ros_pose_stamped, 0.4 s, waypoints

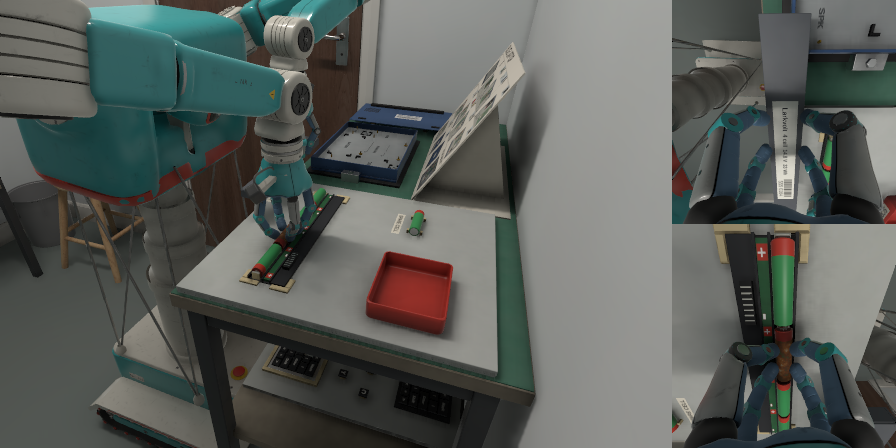R 402 -167 34, 1 0 -100, -73 69 -1, 20, tips 0 -16 122, 18 0 123, 0 18 123, -17 0 123. L 313 47 79, 0 0 -100, 69 73 0, 47, tips 0 32 123, 29 0 123, 0 -28 123, -33 0 123. Base. Camera 659 -661 385, -28 81 -52, 94 34 3
right_pose: {position: {x: 0.4018, y: -0.1665, z: 0.0343}, orientation: {x: -0.396, y: 0.918, z: -0.003, w: 0.004}}
right_gripper: {position: 0.0204}
right_thumb: {thumb_x: 0.0000, thumb_y: -0.0158, thumb_z: 0.1221}
right_index: {index_x: 0.0176, index_y: 0.0000, index_z: 0.1228}
right_middle: {middle_x: 0.0000, middle_y: 0.0180, middle_z: 0.1227}
right_ring: {ring_x: -0.0175, ring_y: 0.0000, ring_z: 0.1227}
left_pose: {position: {x: 0.3127, y: 0.0474, z: 0.0795}, orientation: {x: -0.370, y: -0.929, z: 0.000, w: 0.002}}
left_gripper: {position: 0.0467}
left_thumb: {thumb_x: 0.0000, thumb_y: 0.0318, thumb_z: 0.1228}
left_index: {index_x: 0.0288, index_y: 0.0000, index_z: 0.1225}
left_middle: {middle_x: 0.0000, middle_y: -0.0283, middle_z: 0.1228}
left_ring: {ring_x: -0.0326, ring_y: 0.0000, ring_z: 0.1228}
base: {forward: 0.0000, left: 0.0000, turn_left: 0.000}

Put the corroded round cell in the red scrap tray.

right_pose: {position: {x: 0.4048, y: -0.1679, z: 0.0498}, orientation: {x: -0.396, y: 0.918, z: -0.003, w: 0.004}}
right_gripper: {position: 0.0054}
right_thumb: {thumb_x: 0.0000, thumb_y: -0.0052, thumb_z: 0.1164}
right_index: {index_x: 0.0002, index_y: 0.0000, index_z: 0.1126}
right_middle: {middle_x: 0.0000, middle_y: 0.0010, middle_z: 0.1128}
right_ring: {ring_x: -0.0005, ring_y: 0.0000, ring_z: 0.1128}
left_pose: {position: {x: 0.3127, y: 0.0474, z: 0.0796}, orientation: {x: -0.370, y: -0.929, z: 0.000, w: 0.002}}
left_gripper: {position: 0.0317}
left_thumb: {thumb_x: 0.0000, thumb_y: -0.0012, thumb_z: 0.1058}
left_index: {index_x: -0.0092, index_y: 0.0060, index_z: 0.0975}
left_middle: {middle_x: -0.0050, middle_y: 0.0097, middle_z: 0.0978}
left_ring: {ring_x: 0.0114, ring_y: 0.0050, ring_z: 0.0948}
base: {forward: 0.0001, left: 0.0000, turn_left: 0.000}
